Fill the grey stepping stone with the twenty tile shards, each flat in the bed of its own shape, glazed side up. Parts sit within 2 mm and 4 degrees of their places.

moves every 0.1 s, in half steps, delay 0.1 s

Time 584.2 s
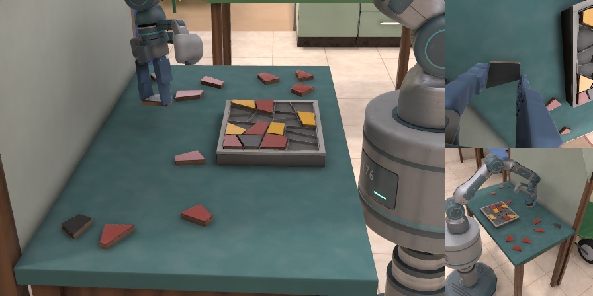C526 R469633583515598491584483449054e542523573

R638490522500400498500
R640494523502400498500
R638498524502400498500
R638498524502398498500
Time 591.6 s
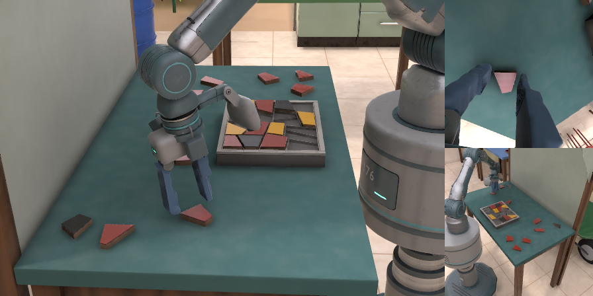C526 R489642487518598510585480548051e547527520

R505506493
R503506497
R502506500
R500508502
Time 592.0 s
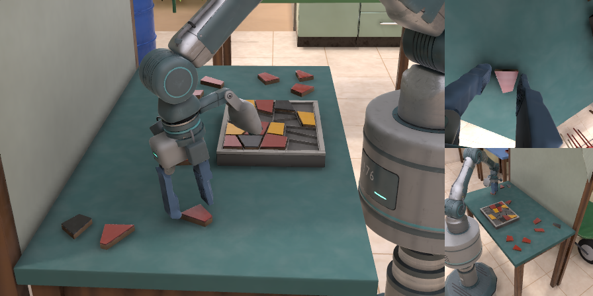C526 R490644485518598510585480548051e547528519

R500508502
R502508502
R502506502
R502504502
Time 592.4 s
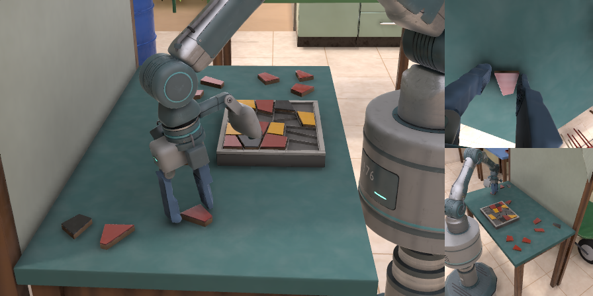C526 R490646485518598510585479548051e546529519

hold
hold
R500498502500498500488
hold
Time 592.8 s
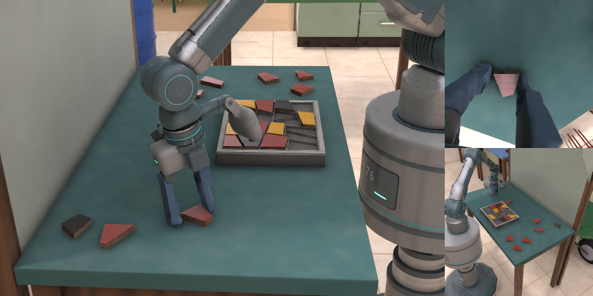C526 R490646485518598510585480548051e546530519

hold
hold
hold
R502496502500500500495
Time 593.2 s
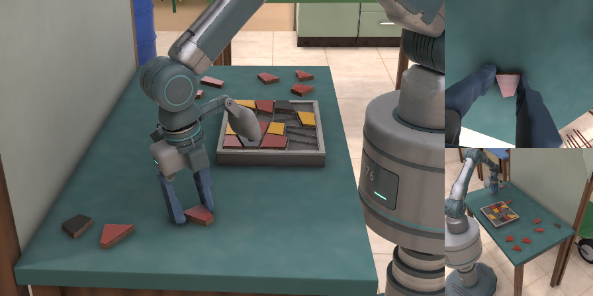C526 R490647485518598510585479549043e546530519

hold
hold
R503488503
R504474509
R509458523498496502500
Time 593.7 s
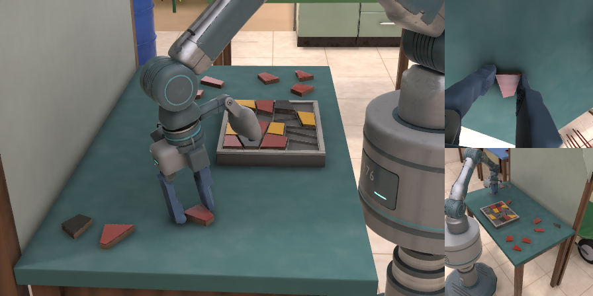C526 R490645486518598510585479549043e547528520

R517448539498492500500
R527446562500486500500
R536452582502482500500
R547466605502476500500
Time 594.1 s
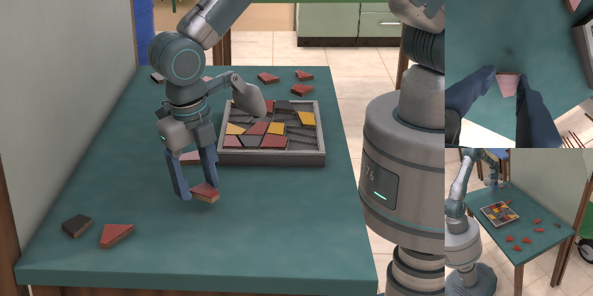C526 R494636495516598511581480555043e554518527

R552480620502474498500
R556490629500472498500
R556494631502470500500
R559496633502470500500
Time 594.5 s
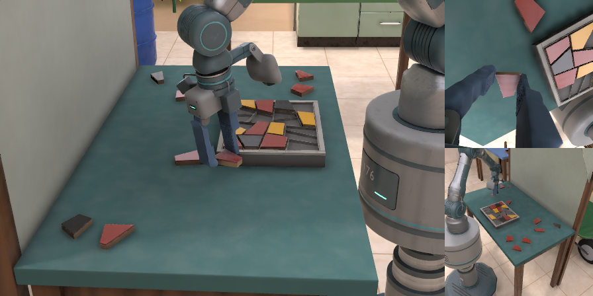C526 R504632520514598513569481570043e564506540

R559498633502470500500
R557498633502470500500
R556498631502470500500
R558498629502472500500
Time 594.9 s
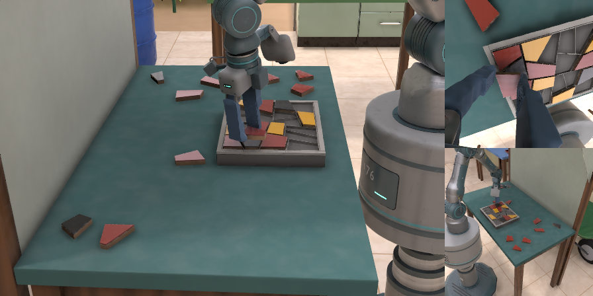C526 R516632547511598516552481583043e574499552

R555498625502472500500
R548498610504474501500
R542500593504478501500
R531506571504484499500
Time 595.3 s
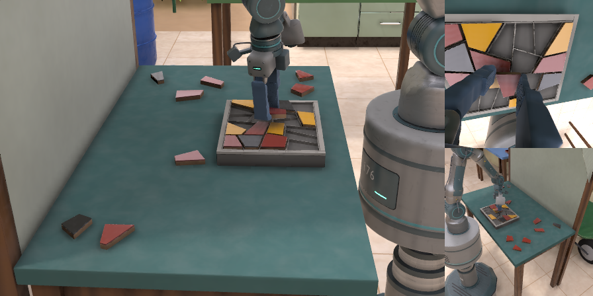C526 R527633571507598518535481592043e583496561

R523512550502490500500
R512514528502494500500
R507510513
R503504503
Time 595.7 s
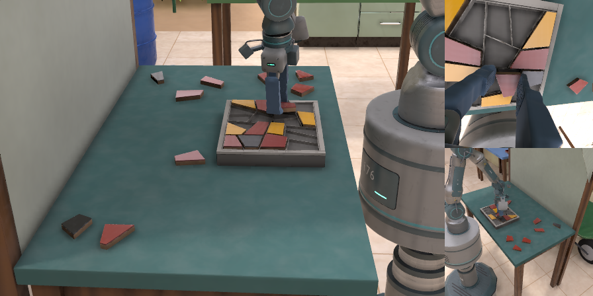C526 R531635581506598519529480594043e583496563

hold
R502498500
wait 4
R503498497
hold
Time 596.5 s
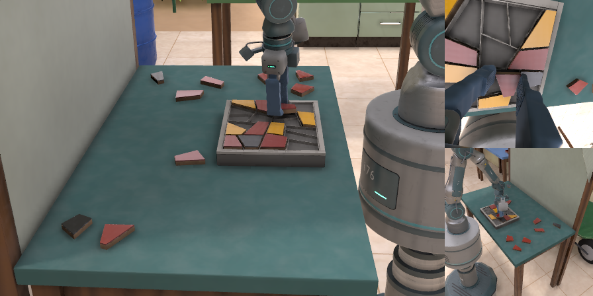C526 R531636581506598519529480594043e582496563

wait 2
R502500500
R502504500500498500500
R502508500
R502510500
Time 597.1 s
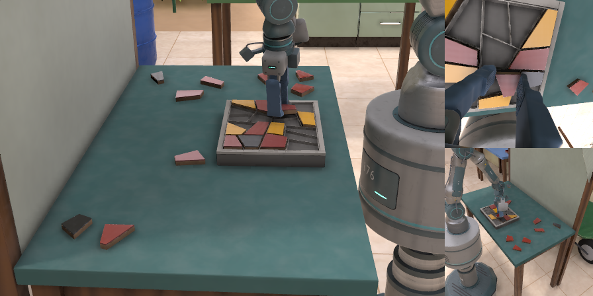C526 R531637581506598519528480594043e581496563

R502508500
R502506500
hold
hold
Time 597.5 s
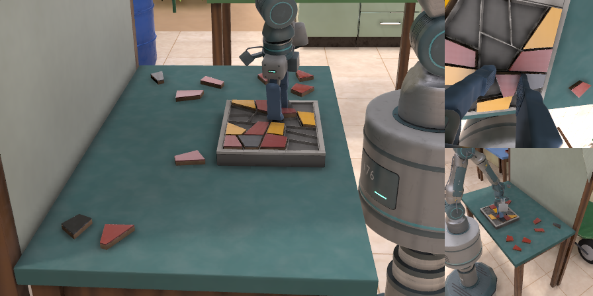C526 R531639581506598519528480594043e580497563

hold
R502498500
hold
R502498500500500500510
R502498500500500500505
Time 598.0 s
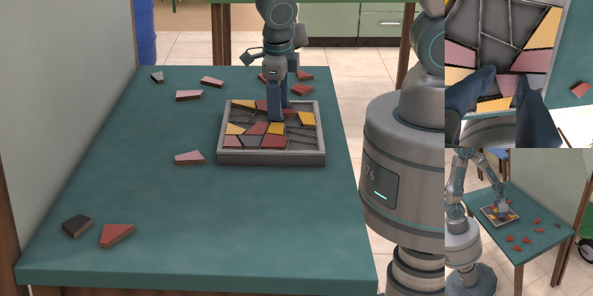C526 R531639581506598519528480594043e579497563

hold
hold
hold
hold
R502490500
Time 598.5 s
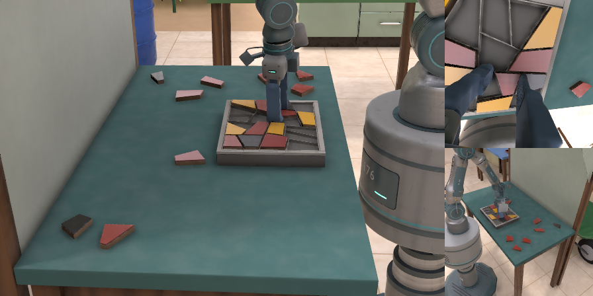C526 R531639581506598519528480594048e580497563

R502482500
R497474505500504500500
R488472513500512500525
R466478534500528500500
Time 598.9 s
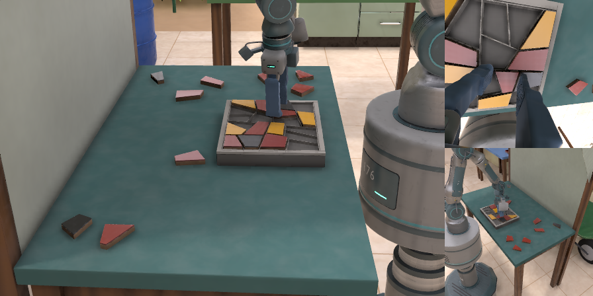C526 R530634582507598519532480593048e582496563

R444486555500544500500
R420496576500562500500
R406498589500574500500
R400502597500578502500
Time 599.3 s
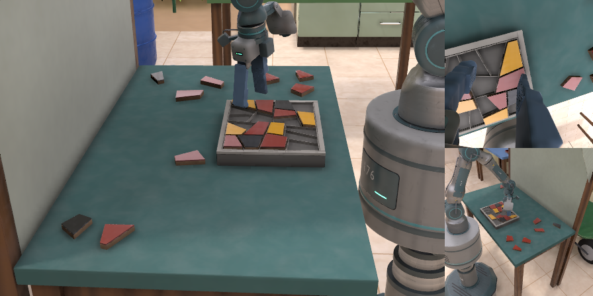C526 R514633597514598514567481572073e569502571

R398504597502578502500
R399514595502578502500
R402524588502574502500
R418532575500562502500
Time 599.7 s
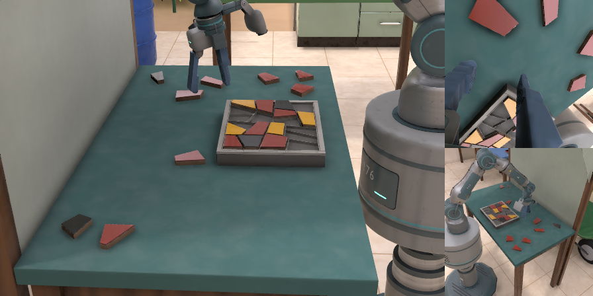C526 R493636617519598504595480525073e551517585

R438534556500548502500
R466528534502528502500
R486520513503512503500
R496508501
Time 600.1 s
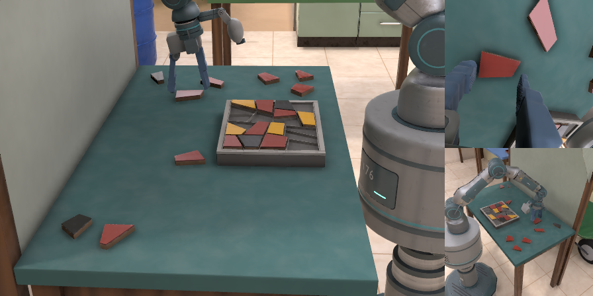C526 R483642625519598500598481502073e544527592

R502502498500500502500
R502498500
hold
hold
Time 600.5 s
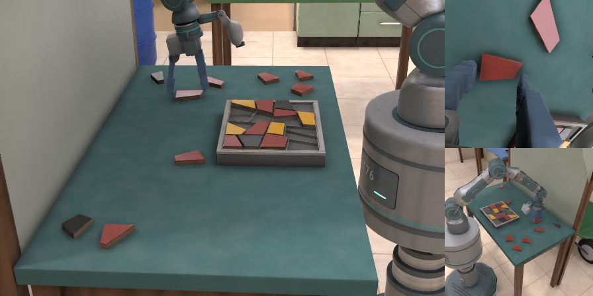C526 R483643625519598500598481501073e543527592

R501500496
R499504496500498500500
R501508496
R502508500
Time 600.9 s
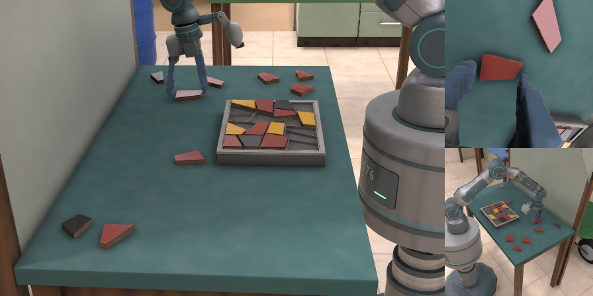C526 R483644625519598500598481502073e543528592

R504508499
R502506500
R502504498
hold
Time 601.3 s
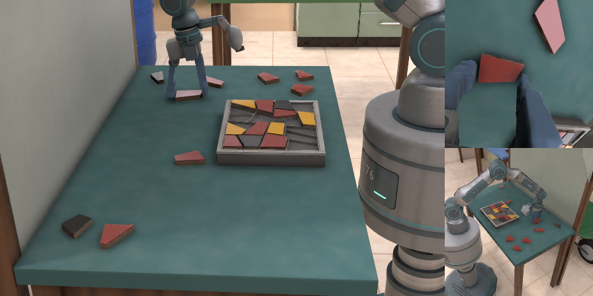C526 R483646625519598500598481502073e542529592

hold
R504498499500500500488
hold
hold
hold
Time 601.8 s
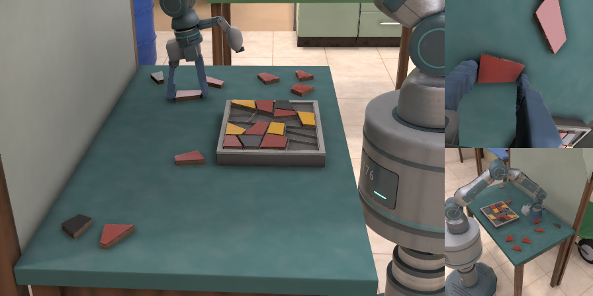C526 R483646625519598500598481502066e542529592

hold
hold
R502496500500500500495
hold
hold
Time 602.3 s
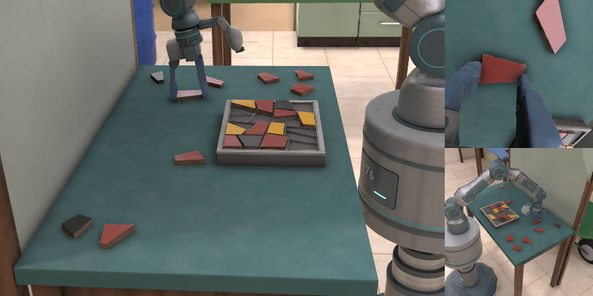C526 R483646625519598500598481502066e542529592

R505486497500502500500
R510474492500508502500
R528458478500522502500
R551446461500538500500
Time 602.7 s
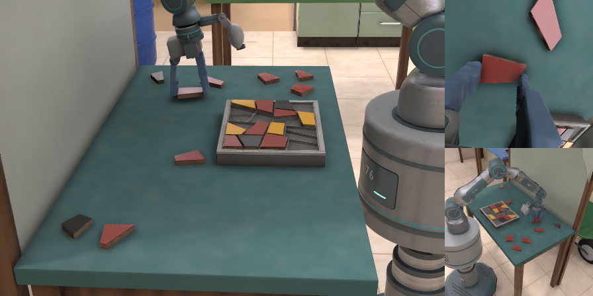C526 R485642623518598499598482495066e545525591

R579444438500558500500
R598450420500576498500
R610464411500588498500
R615480406498592498500
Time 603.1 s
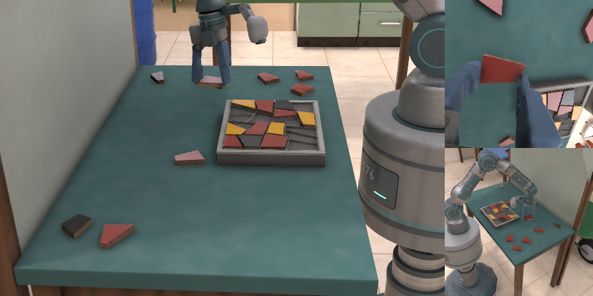C526 R504633608515598491583483448066e561509584

R617490406498594498500
R617494406498594498500
R613498408498590498500
R607502416498584498500
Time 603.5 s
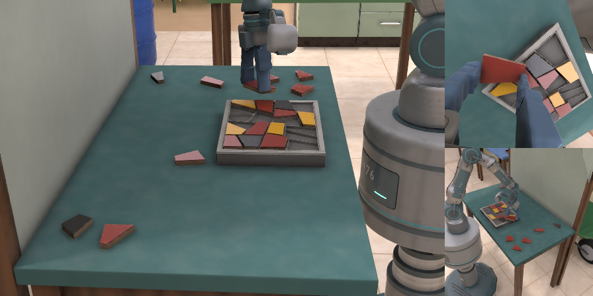C526 R527632589506598483533482407066e581498575

R586506433498570498500
R565512449500552498500
R538512469500530500500
R519510486500512500500
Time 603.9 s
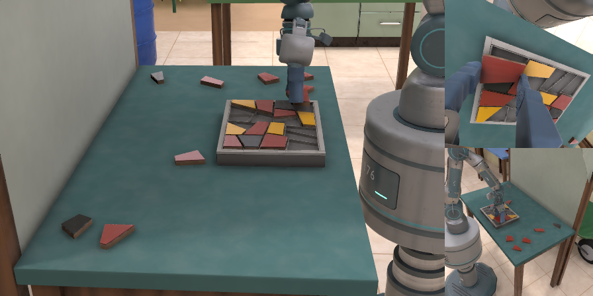C526 R541635578499598482494482402066e592494569

hold
R502500500
R502498500500500500500
hold
R502498500
R502502500
